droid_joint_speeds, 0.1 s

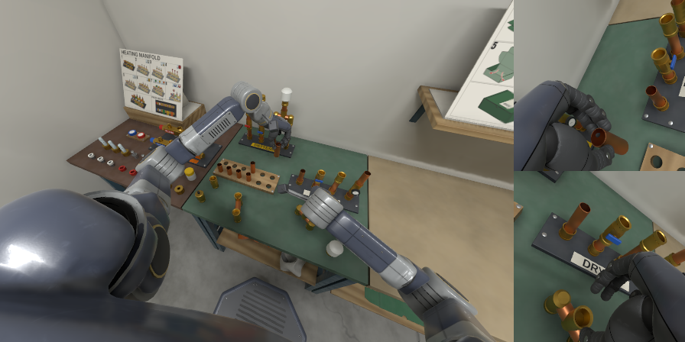R joints 24 44 -83 110 8 -101 74, 436 -40 895, 1 0 -100, 99 -15 1, 41, tips 15 19 124, 24 75 125, 6 75 125, -10 40 66, -22 40 59. L joints 37 68 -61 83 66 -78 -6, 579 135 1008, -1 0 -100, -76 65 1, 14, tips 15 -33 124, 24 -62 125, 6 -62 125, -10 -42 56, -22 -42 51. Torso joints 590. Base. Head 22 51. Camera 105 29 1445, 59 24 -77, 37 -93 0

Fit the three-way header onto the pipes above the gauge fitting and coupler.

[0.03, -0.04, -0.06, 0.01, -0.04, 0.02, 0.02, 0.58, 0.000, 0.000, 0.000, 0.000, 0.000, 0.000, 0.000, 0.000, 0.000, 0.000, 0.000, 0.000, 0.000, 0.000, 0.000, -0.61, 0.09, -0.10, -0.17, -0.20, 0.16, 0.43, 1.00, 0.000, 0.000, 0.000, 0.000, 0.000, 0.000, 0.000, 0.000, 0.000, 0.000, 0.000, 0.000, 0.000, 0.000, 0.000, 0.010, 0.000, 0.000, 0.00, 0.00, 0.00]
